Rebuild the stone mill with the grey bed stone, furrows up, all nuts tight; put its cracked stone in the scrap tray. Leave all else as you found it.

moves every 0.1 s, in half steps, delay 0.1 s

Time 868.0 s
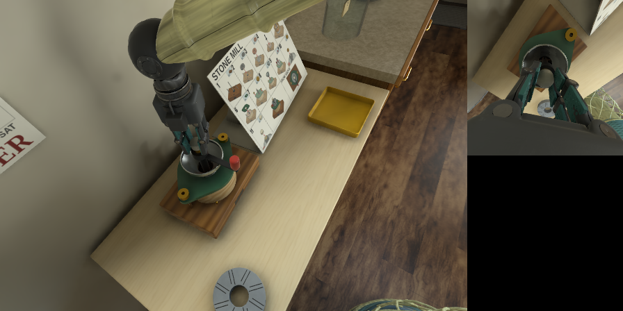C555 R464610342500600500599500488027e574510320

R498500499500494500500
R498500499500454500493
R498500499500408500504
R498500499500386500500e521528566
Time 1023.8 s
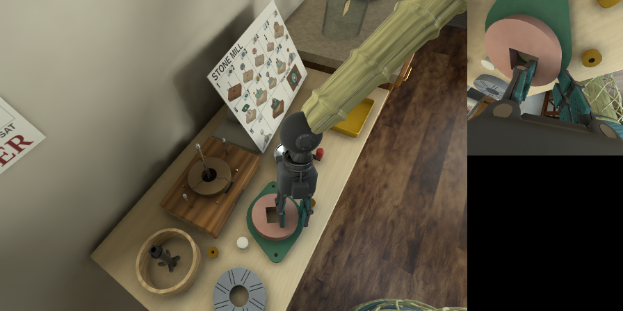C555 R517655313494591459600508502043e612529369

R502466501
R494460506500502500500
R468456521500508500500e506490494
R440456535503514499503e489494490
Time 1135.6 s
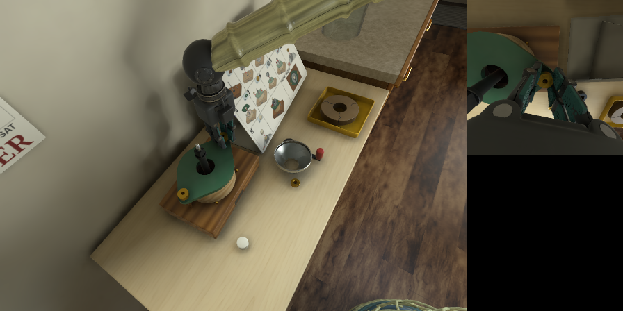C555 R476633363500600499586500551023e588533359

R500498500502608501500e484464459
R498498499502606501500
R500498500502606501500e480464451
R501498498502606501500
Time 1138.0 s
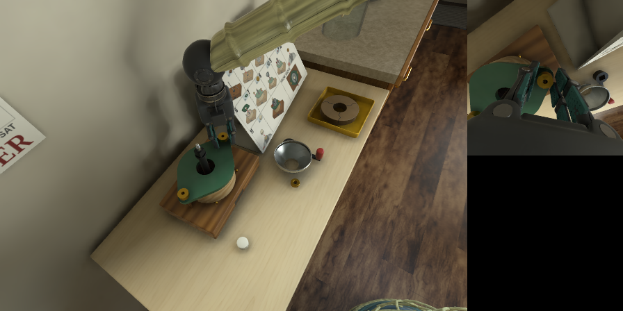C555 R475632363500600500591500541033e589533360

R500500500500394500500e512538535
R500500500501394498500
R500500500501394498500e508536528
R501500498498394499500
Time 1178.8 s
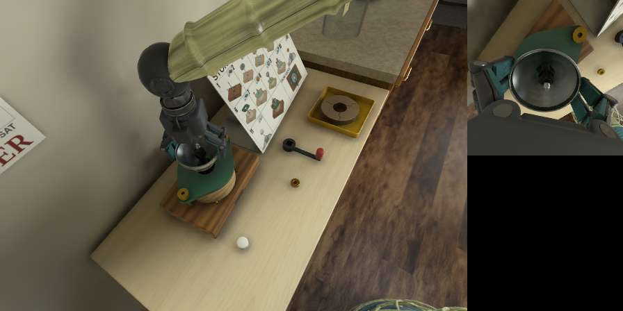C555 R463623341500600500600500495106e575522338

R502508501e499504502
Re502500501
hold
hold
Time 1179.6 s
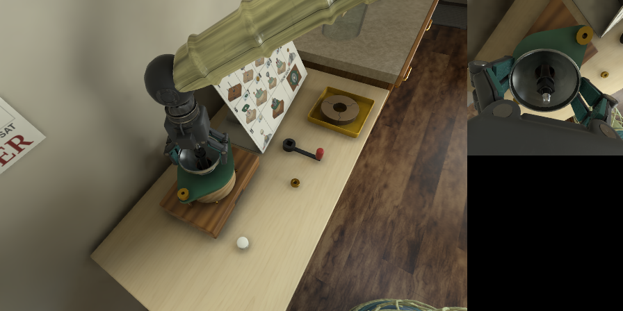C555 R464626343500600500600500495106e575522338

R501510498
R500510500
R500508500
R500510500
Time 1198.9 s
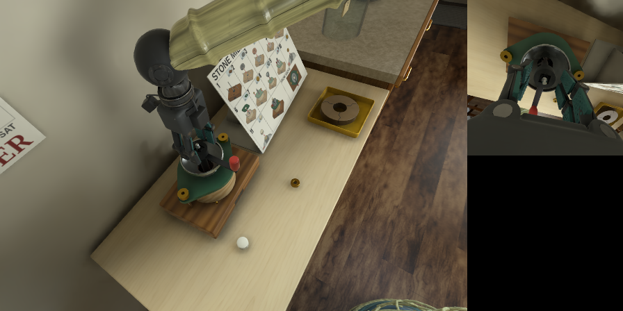C555 R464612342500600499551500586054e581525346

R536442499500482500500e542478514
R558456502500470500484e562476524
R577480508500462500500e574484539
R586508513500460500500
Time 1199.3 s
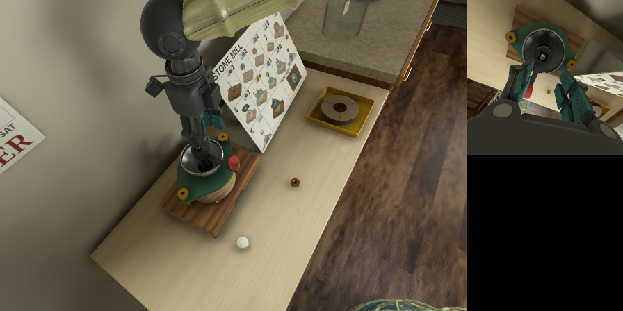C555 R476603343500600500532500595038e593520352

R590540514498460499500
R589560512499460497500
R584572508499464497500e561526551
R577580504498468499500e555532550
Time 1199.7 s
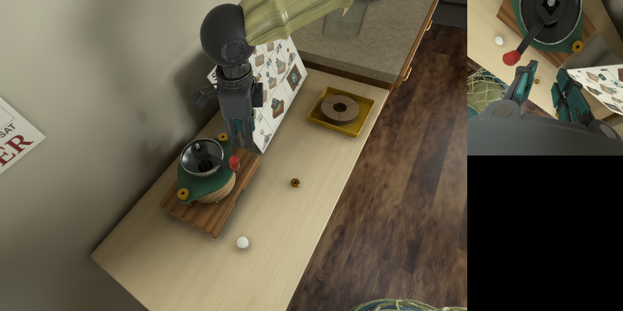C555 R495614346500600499503501600038e609523363

R574586499500470500500e547532543
R571586494500474500500e541530536
R569586489501476498500e534530532
R566588486501478498500
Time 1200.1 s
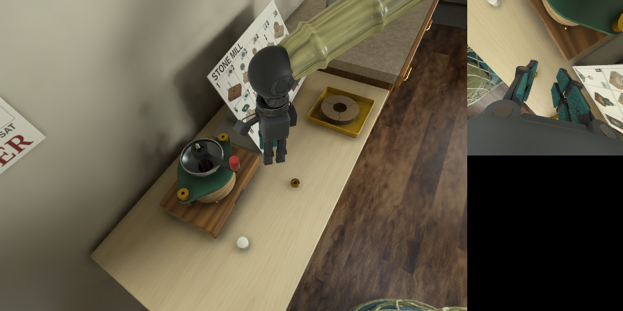C555 R511634345500600500482500598038e619530372

R560590484498480499500
R554586482498482499500e515532526
R540572486500488500500
R522554490500494500500
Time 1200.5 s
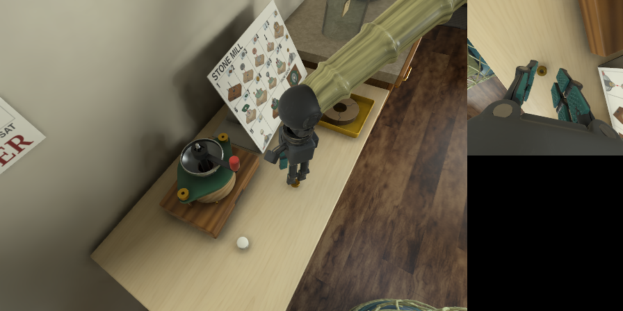C555 R523652342500600500470501595038e622536377

R508528494
hold
hold
R501516503
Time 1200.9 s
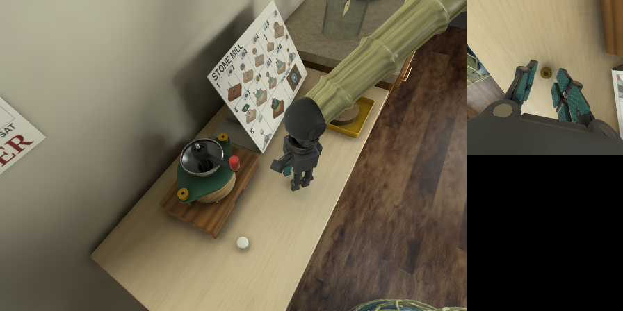C555 R524656341500600499469501595038e621537377

R501532503
R501536503e489518507
R502528501500500500478e491516508
R500514500e495508503
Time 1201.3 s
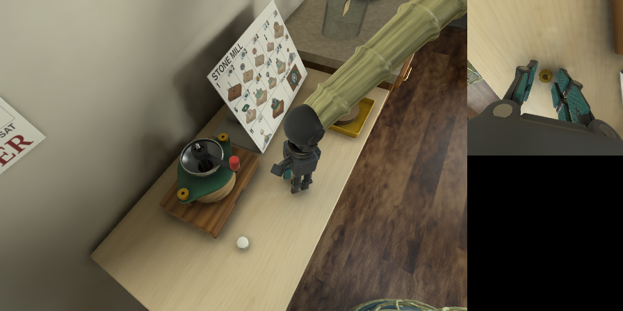C555 R524663342500600499469501595036e618540378

R501504498e498502499
Re500502500
R501498498
R500484500500500500493
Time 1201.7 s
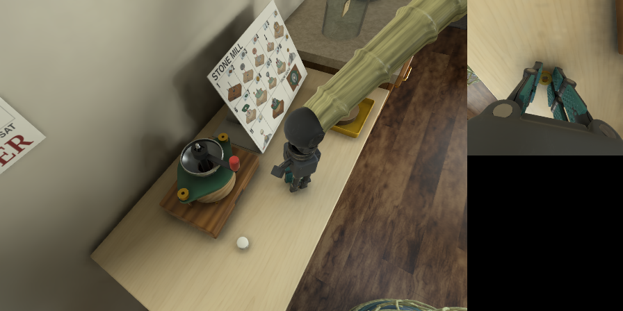C555 R524663342500600499469501595021e618540378

R496464499500498500504
R484444499500494500500e508484494
R468432500500488500500e501484492
R453426504501480498500e491484489
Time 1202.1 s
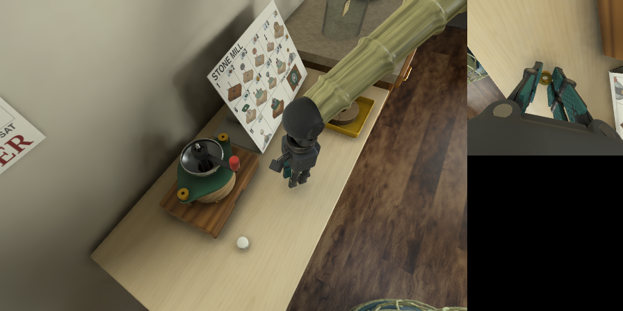C555 R521652342500600499464501593021e620536377

R444418505500476500500e482486484
R441414506500474500500e483486486
R444412505500470500500e482488486
R444414505500468500500e480488485
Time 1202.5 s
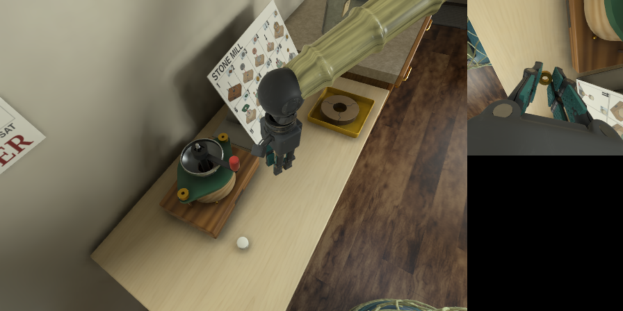C555 R509634343501600499446501584021e616534374

R443414507502466501500e477490486
R441414506502464501500e471492486
R439416506500460500500
R434424504500456500500
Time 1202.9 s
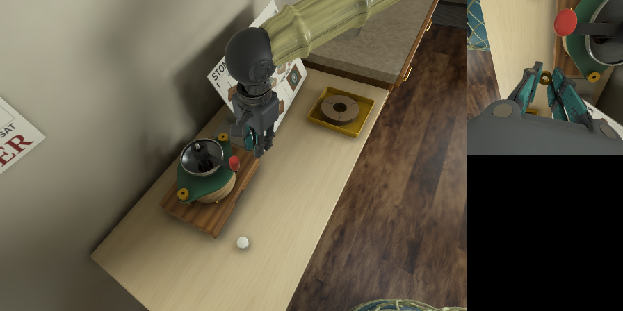C555 R496614345501600500425501566021e610532370

R424434501500454500500
R413452497500452500500e430516477
R406472493499454502500e420524474
R407498489499460502500e419528472
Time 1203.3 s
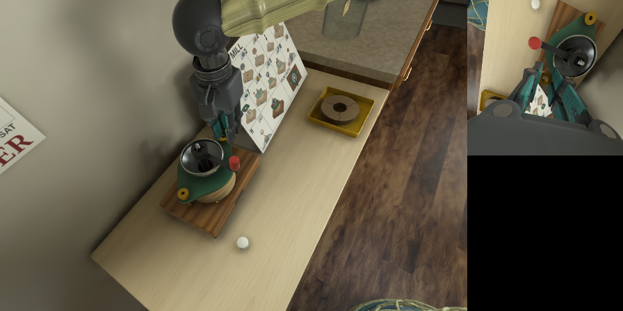C555 R478603344501600499406501535021e595534364

R416514487501468503500e423530473
R442526490502480501500e447526483
R470528495502492501500
R490518499501498503500
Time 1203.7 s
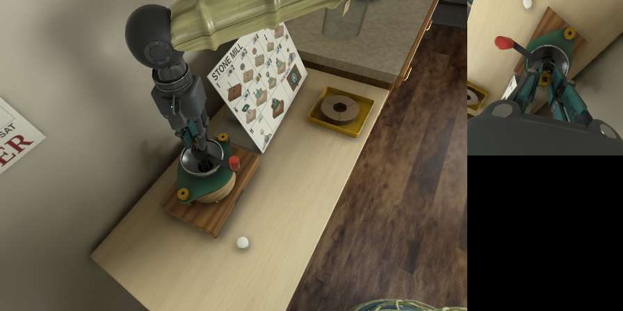C555 R464608342501600500402501519021e582540360

hold
R500500500
hold
hold
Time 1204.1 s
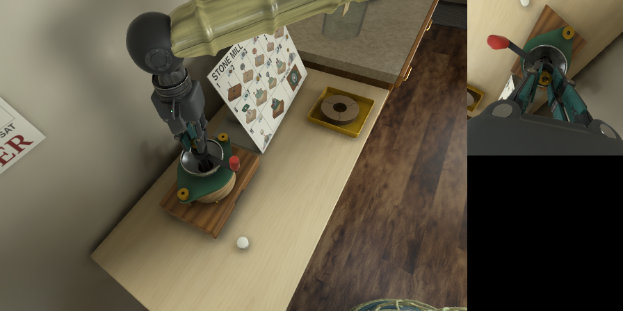C555 R464608342500600500402500519021e582540360

hold
R499500496
R498500493
R498504493
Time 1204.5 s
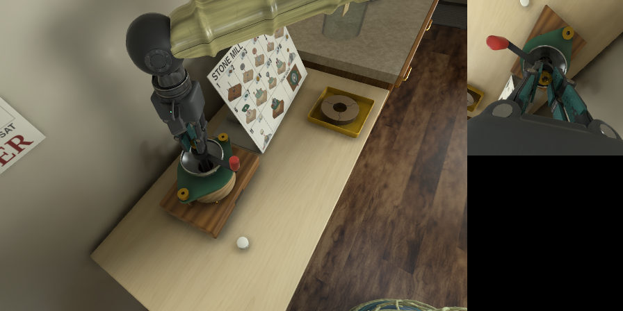C555 R464609341500600500402500519021e582540360

R499508496
R500500500
hold
hold
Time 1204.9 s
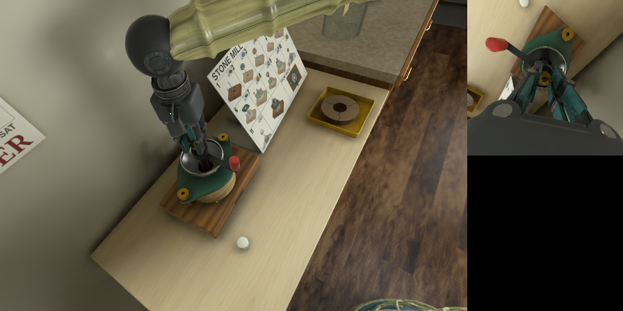C555 R464609341500600500402500519021e582540360

R501500498
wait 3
R498502499
R496504499
hold
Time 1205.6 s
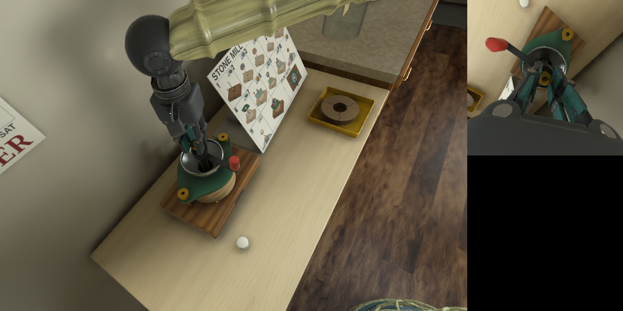C555 R464609341500600500402500519021e581540359

R497506497
R499506497
R501506496
hold
R503506499
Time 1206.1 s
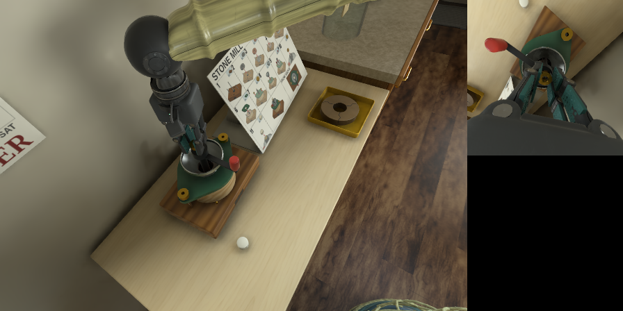C555 R464609341500600500402500519021e581540359

hold
R504506501
R501506503
hold
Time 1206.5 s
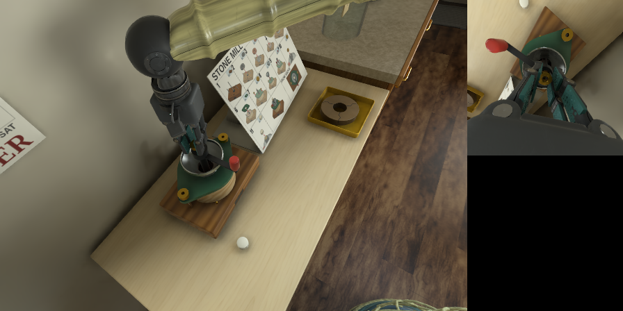C555 R464609341500600500402500519021e582540360

R497506503
hold
R498506499
hold
R501508498
hold
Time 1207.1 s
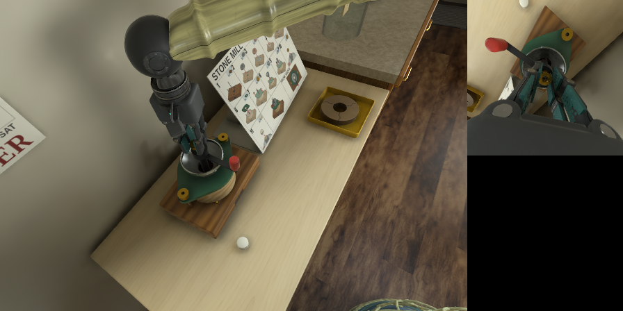C555 R464609341500600500402500519021e582540359

R501510498
R501512498
R500500500500500500500
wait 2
R501500498
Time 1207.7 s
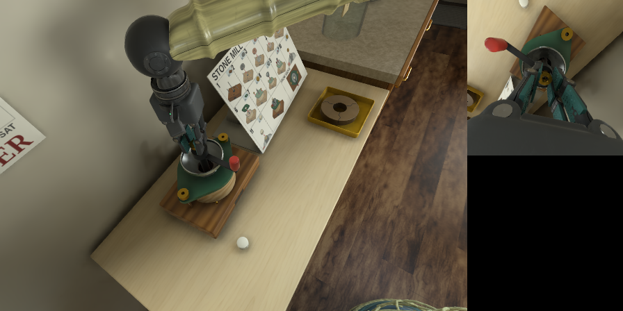C555 R464609341500600500402500519021e582539359

hold
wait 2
R499502497498500499500
R497504497
R499506497
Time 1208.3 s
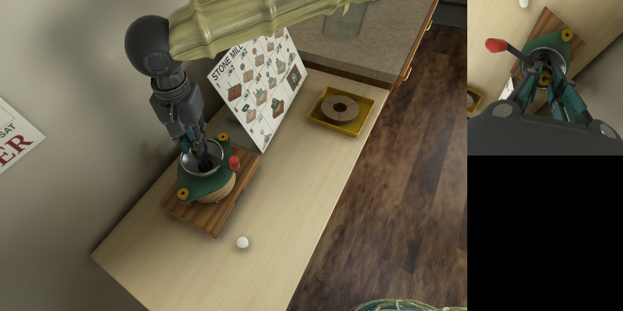C555 R463609341500600499402500519021e581540359

R501506498
R503506497
R504506499
R504506501
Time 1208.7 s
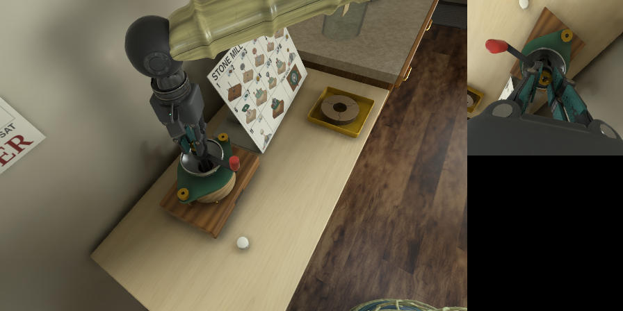C555 R464609341500600500402500519021e582539359

R503506503
R503506505
R498506506
R496506505
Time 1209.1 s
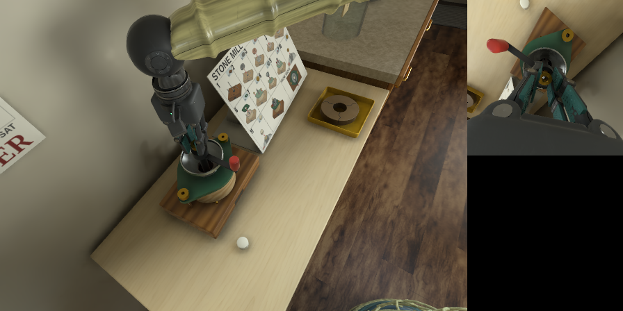C555 R464609341500600499402500519021e582539360

R495506503
R494506498
R495506496
R499506497
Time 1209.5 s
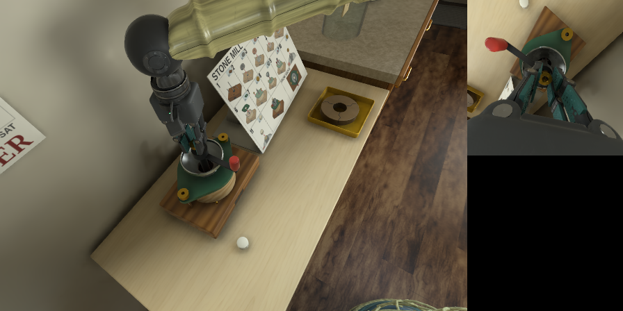C555 R463609341500600500402500519021e581539359

R503506499
R503508499
R502510501
R502512501
R502514501
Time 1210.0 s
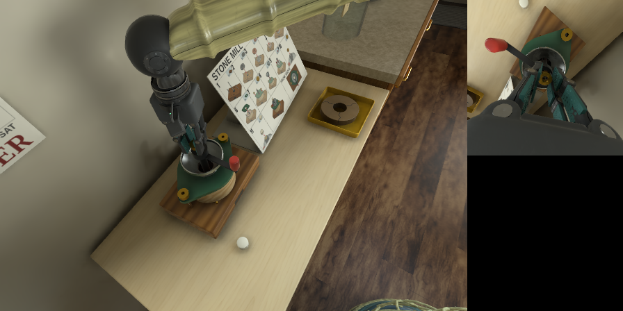C555 R463609341500600500402500519021e582539359

R500500500
hold
hold
hold
hold
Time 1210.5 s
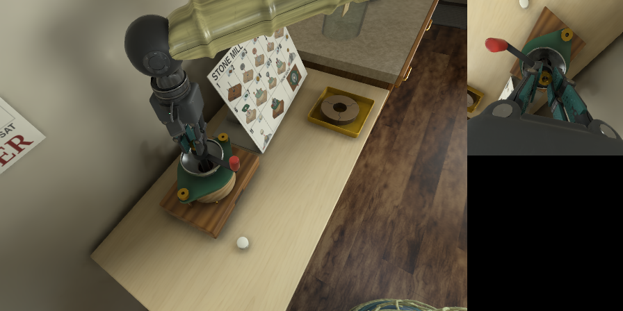C555 R464609341500600499402500519021e582539359

hold
R501502498
R503504499
R503506499
R503506499
hold
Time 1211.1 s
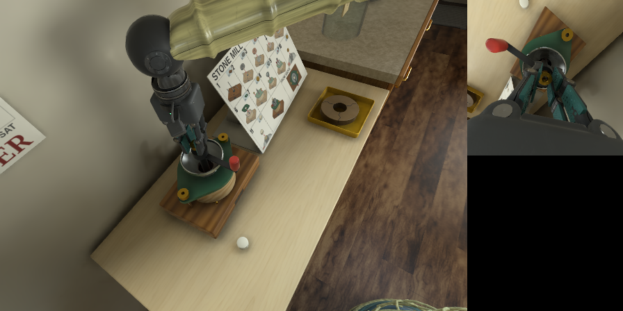C555 R464609341500600500402500519021e582539359

R502506501
R501506503
hold
R499506502
hold
R497506501
R498506499
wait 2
R501506498
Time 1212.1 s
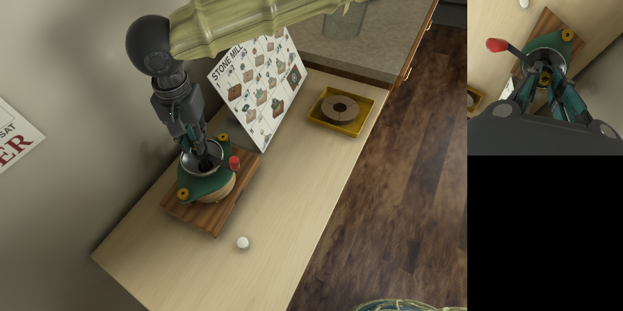C555 R464609341500600500402500519021e582539359

R500506500
R500508500
R500510500
R500512500
hold
R500500500
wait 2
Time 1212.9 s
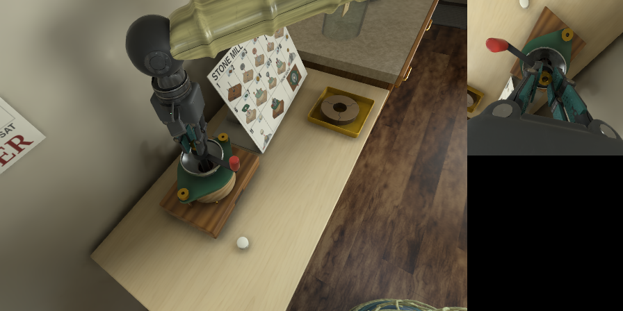C555 R464609341500600499402500519021e582539359

hold
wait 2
R500496500
R500492500
R501492498
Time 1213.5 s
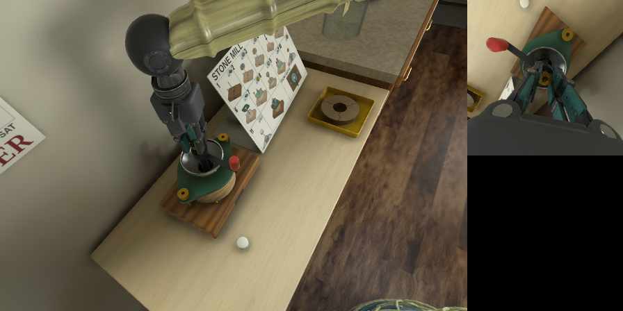C555 R464608341500600499402500519021e582538359

hold
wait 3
R500500500
R499500502
R499502502502500501500
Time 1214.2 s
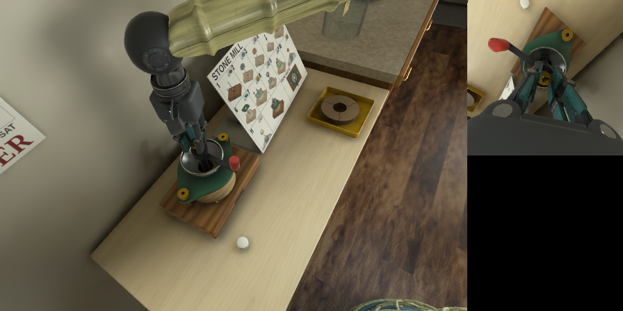C555 R464608341500600499402500519021e582538359

R502506501
R500508500
R500510500
R500512500
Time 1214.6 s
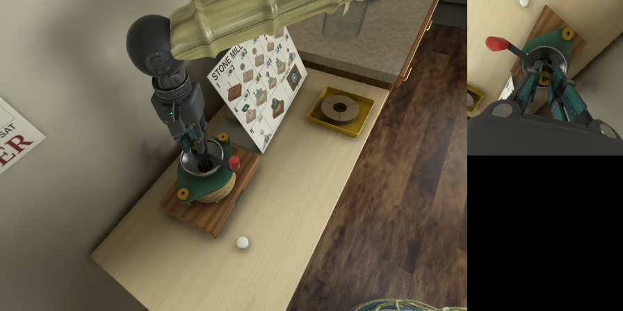C555 R464609342500600500402500519021e582538359

R500498500
hold
R501492498
hold
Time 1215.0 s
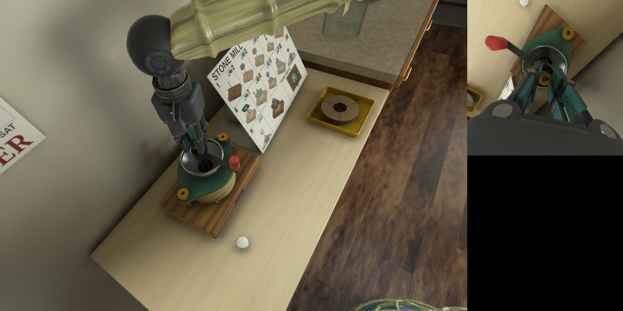C555 R464609342500600500402500519021e582538359

R498500499
hold
R501500498
R503502497
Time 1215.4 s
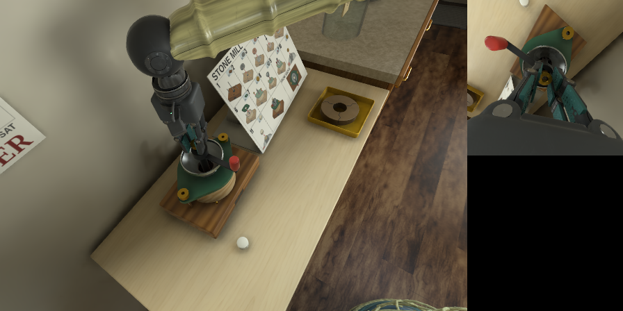C555 R464609342500600500402500519021e582538359

R503504499
hold
R498500499
R496500499
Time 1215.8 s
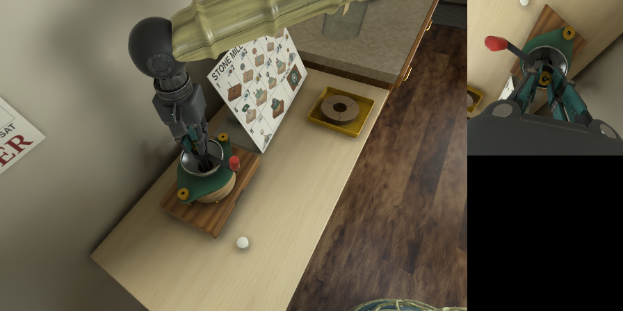C555 R464610342500600500402500519021e582538359

R496500499
R497500497
hold
R500500494
hold
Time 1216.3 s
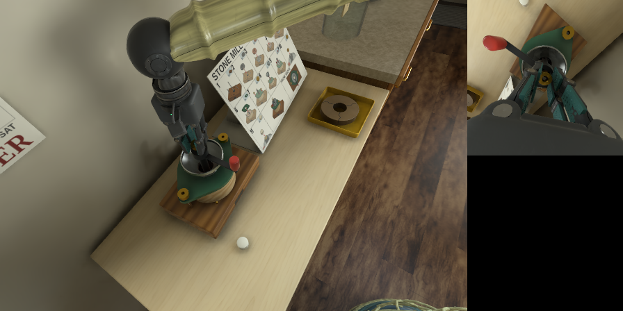C555 R464610342500600500402500519021e582538359

R502498494
R502498494
R501498496
R503498499
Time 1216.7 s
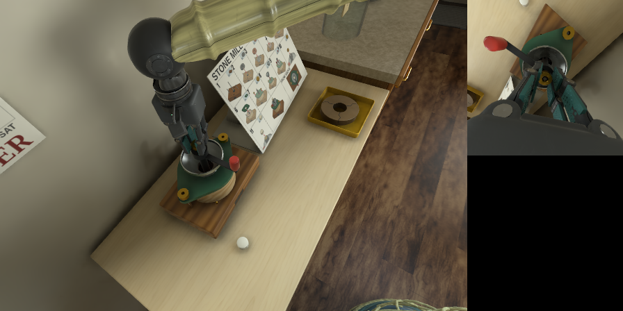C555 R464610342500600500402500519021e582538359

R501500498
R499500497
R499502497
R499504497
R499504497
R499504497
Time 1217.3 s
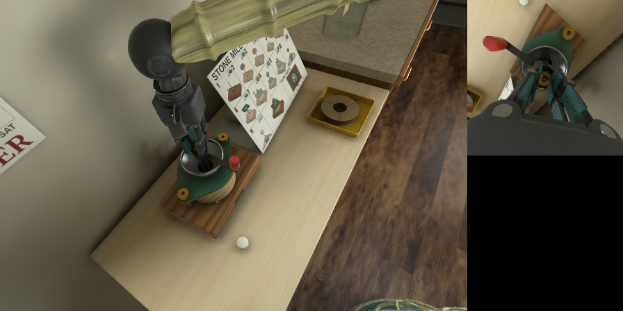C555 R464611342500600500402500519021e582538359

R499504497
R499504497
R499508496
R499510496
